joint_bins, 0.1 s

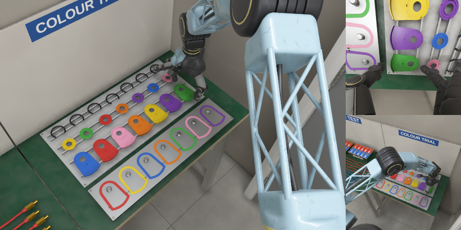R joints 32 60 7 80 -8 41 -30, 758 -363 44, 1 1 -100, 99 14 1, 92, tips 0 -59 176, 30 125 157, 0 56 178, -30 125 157. Torso joints 599. Camera 187 172 951, 44 -38 -81, -58 -81 6

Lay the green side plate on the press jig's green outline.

128 129 128 128 128 128 128 155 128 128 128 128 128 128 128 128 128 128 128 128 128
